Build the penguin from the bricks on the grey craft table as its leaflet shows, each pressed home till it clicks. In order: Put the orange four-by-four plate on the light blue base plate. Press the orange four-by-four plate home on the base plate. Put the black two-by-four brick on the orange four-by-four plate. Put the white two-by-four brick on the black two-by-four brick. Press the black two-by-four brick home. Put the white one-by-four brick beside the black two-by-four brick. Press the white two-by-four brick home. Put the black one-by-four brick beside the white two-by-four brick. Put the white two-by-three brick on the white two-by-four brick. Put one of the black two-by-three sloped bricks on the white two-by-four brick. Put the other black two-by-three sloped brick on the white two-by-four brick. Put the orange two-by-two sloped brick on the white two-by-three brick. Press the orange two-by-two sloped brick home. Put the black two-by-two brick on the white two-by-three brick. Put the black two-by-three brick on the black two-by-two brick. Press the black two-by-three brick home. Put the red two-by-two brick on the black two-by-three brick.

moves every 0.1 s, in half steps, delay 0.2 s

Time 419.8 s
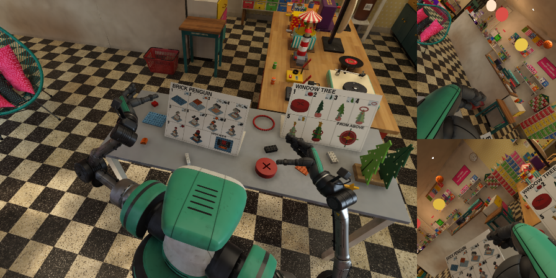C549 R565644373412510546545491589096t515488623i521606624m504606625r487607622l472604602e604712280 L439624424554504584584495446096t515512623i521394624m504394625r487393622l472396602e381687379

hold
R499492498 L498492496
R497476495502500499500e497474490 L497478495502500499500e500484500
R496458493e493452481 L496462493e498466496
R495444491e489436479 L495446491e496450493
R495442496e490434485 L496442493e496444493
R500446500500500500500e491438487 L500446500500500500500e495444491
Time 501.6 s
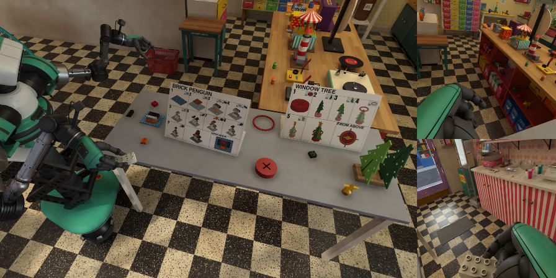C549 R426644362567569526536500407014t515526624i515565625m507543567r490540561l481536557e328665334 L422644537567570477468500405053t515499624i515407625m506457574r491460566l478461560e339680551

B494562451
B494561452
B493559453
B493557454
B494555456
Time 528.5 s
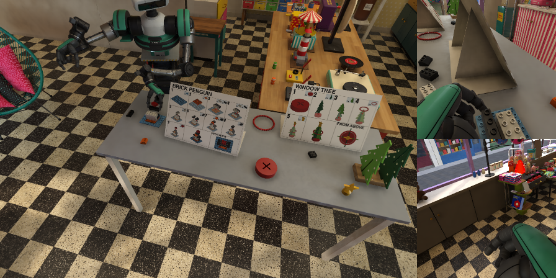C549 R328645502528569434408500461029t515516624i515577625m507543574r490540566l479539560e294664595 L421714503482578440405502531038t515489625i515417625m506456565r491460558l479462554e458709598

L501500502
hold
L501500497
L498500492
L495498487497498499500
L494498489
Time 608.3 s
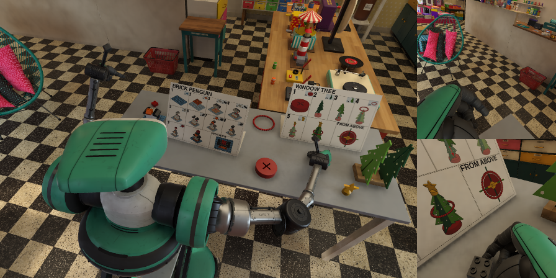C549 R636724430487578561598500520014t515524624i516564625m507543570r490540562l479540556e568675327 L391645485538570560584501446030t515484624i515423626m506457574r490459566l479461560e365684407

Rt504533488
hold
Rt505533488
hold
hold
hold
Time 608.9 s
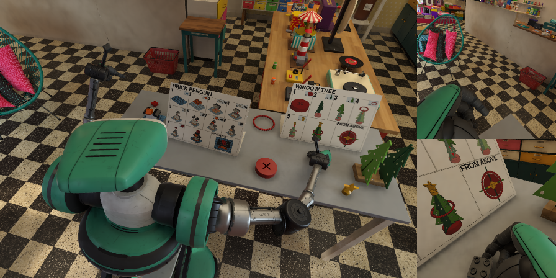C549 R636724430487578562598500520014t515524624i516564625m507543568r490540561l480537557e568675327 L391645485538570560584501446030t515484624i515423626m506457574r490459566l479461560e365684407

hold
hold
R500482500
R500464500
R500458500
R499466498
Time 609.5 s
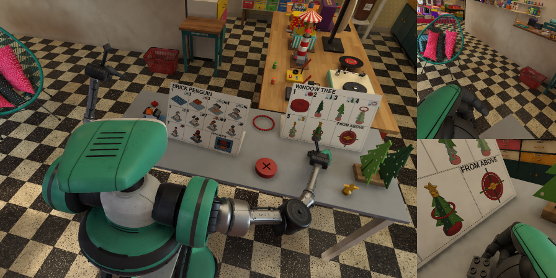C549 R636721430487578562598500520014t515524624i516564625m507543568r490540561l480537557e568674326 L391645485538570560584501446030t515484624i515423626m506457574r490459566l479461560e365684407

R500478500
hold
hold
hold
B500501499
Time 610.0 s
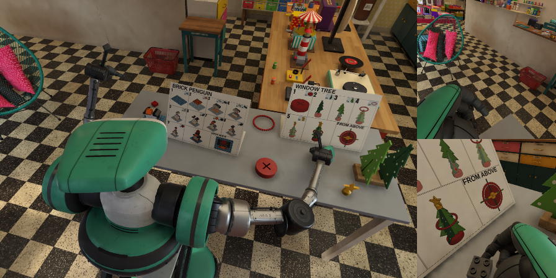C549 R636716430487578561598500520014t515524624i516564625m507543568r490540561l480537557e569672325 L391645485538570560584501446030t515484624i515423626m506457574r490459566l479461560e365684407

B499504497
B497509493
B495514488
B494519483
B493524479
B492528476
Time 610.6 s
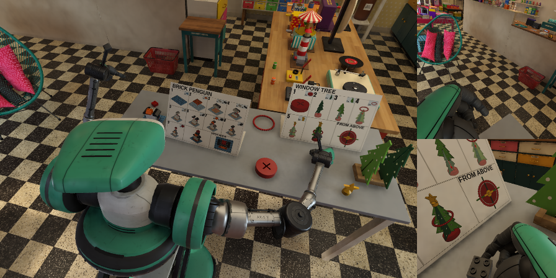C549 R634716423489578562599500517014t515524624i516564625m507543568r490540561l480537557e563672320 L391644486540570559582501443030t515484624i515423626m506457574r490459566l479461560e362684409

B490532472
B489537468
B488541465
B488545462
B487548459
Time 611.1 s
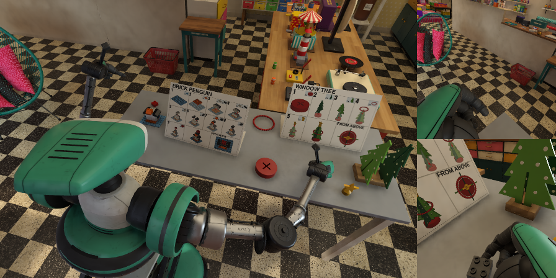C549 R627716404495578563600500508014t515524624i516564625m507543568r490540561l480537557e545672307 L391644489545570555577501436030t515484624i515423626m506457574r490459566l479461560e354684417

B486551456
B485554454
B484557451
B484558450
B484560449
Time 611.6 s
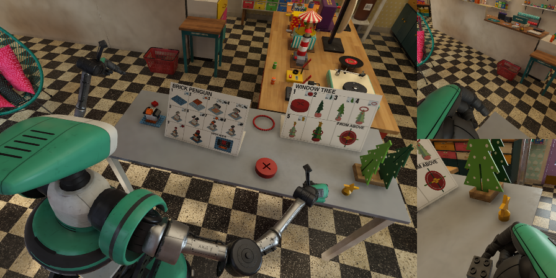C549 R608716370506578563600500490014t515524624i516564625m507543568r490540561l480537557e513672290 L391644496554570546564501423030t515484624i515423626m506457574r490459566l479461560e343684430

B484561448
B483562446
R498498501 B483563446
B483563446
B483562447
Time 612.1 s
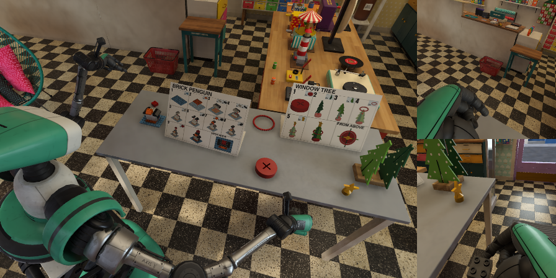C549 R585716341517578561596500473014t515524624i516564625m507543568r490540561l480537557e474672278 L392645502561570536550501413030t515484624i515423626m506457574r490459566l479461560e333684447

B483561448
B484561448
B484559449
B484557451
B485554454
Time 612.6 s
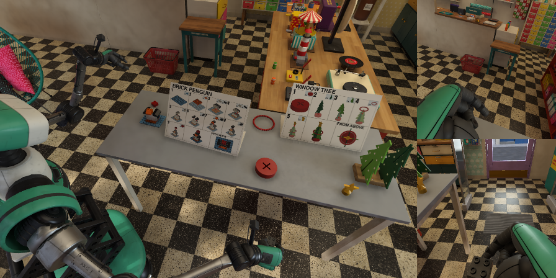C549 R553716314528578556590500455014t515524624i516564625m507543568r490540561l480537557e432672273 L395644509567570524532501405030t515484624i515423626m506457574r490459566l479461560e326684466

B486551456
B487548459
B487545461
B488542464
B489538468
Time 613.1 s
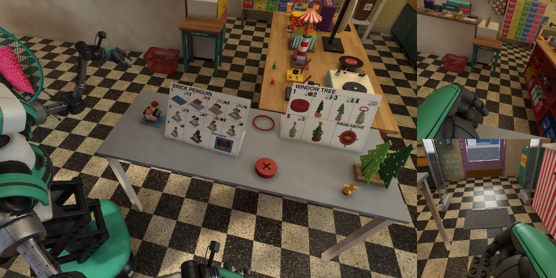C549 R523716296537578551581500442014t515524624i516564625m507543568r490540561l480537557e398672274 L398645514570570513517501401030t515484624i515423626m506457574r490459566l479461560e323684482

B490533472
B491528475
B493524479
B495520483
B496515487
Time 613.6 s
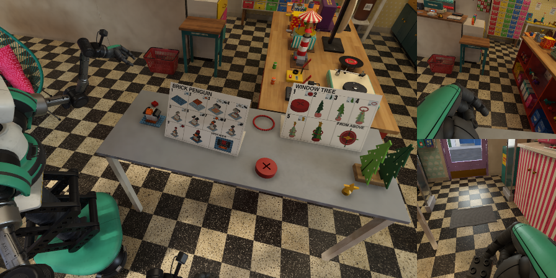C549 R502716287542578547574500433014t515524624i516564625m507543568r490540561l480537557e376672278 L401645517571570505506501400030t515484624i515423626m506457574r490459566l479461560e323684492

B497510491
B498505496
B499504497
B499508494
B499516487
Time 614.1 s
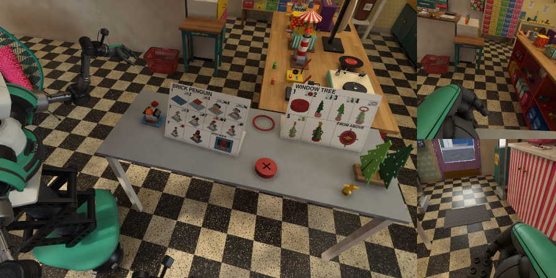C549 R495716284544578545572500431014t515524624i516564625m507543568r490540561l480537557e370672280 L402645518571570502503501400030t515484624i515423626m506457574r490459566l479461560e323684496

B498524481
B498532475
B497538470
B497545465
B497550460
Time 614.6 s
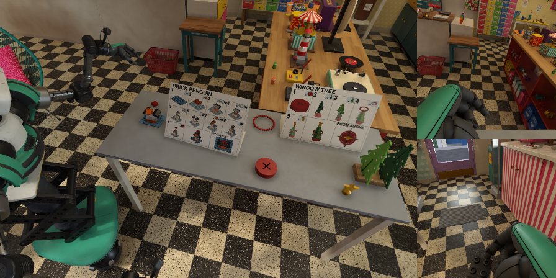C549 R483716282546578543567500426014t515524624i516564625m507543568r490540561l480537557e357672287 L406644521571570498496501400030t515484624i515423626m506457574r490459566l479461560e326684505

B498556455
B497560452
B497563450
B497565449
B497567447
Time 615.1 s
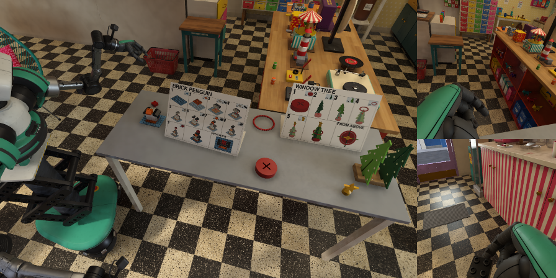C549 R455716280552578535555500417014t515524624i516564625m507543568r490540561l480537557e330672305 L415645528570570487481501402030t515484624i515423626m506457574r490459566l479461560e335684526

B497567447
B497566448
B497564450
B497561451
B497558454
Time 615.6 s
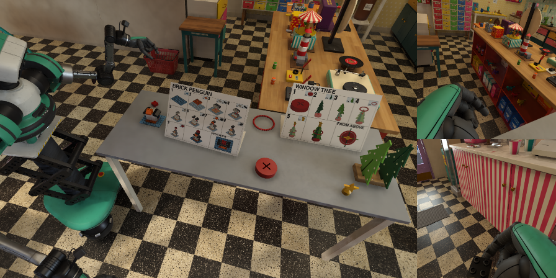C549 R420716283558578524538500408014t515524624i516564625m507543568r490540561l480537557e302672332 L428645534566570474462501407030t515484624i515423626m506457574r490459566l479461560e349684547

B497553458
B497548462
B497541467
B498535472
B498528478
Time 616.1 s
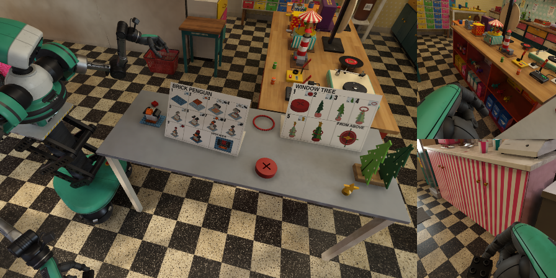C549 R393716291561578515524500403014t515524624i516564625m507543568r490540561l480537557e285672356 L440645538561570464448501414030t515484624i515423626m506457574r490459566l479461560e363684562

B498520484
B499512491
hold
hold
hold
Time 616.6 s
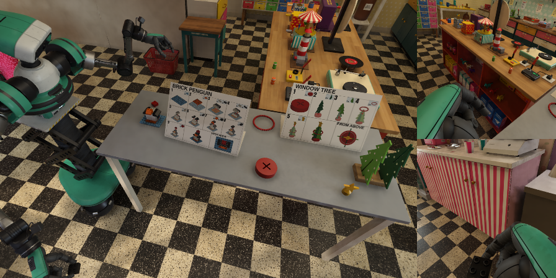C549 R382716295562578511517500402014t515524624i516564625m507543568r490540561l480537557e280672364 L445645539559570460443501418030t515484624i515423626m506457574r490459566l479461560e368684566

hold
hold
hold
hold
hold
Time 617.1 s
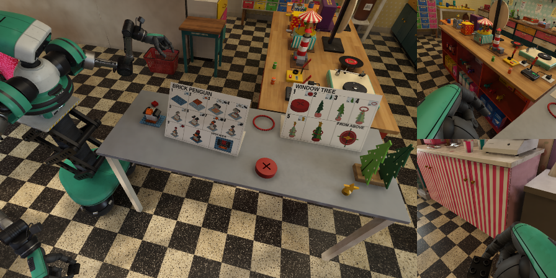C549 R383716295562578511518500402014t515524624i516564625m507543568r490540561l480537557e280672364 L445645538559570460443501418030t515484624i515423626m506457574r490459566l479461560e368684566

R503496519500498500500
R507492544500496500500
R511490569500494500500
R515488585500492500500
R517486597500488500500
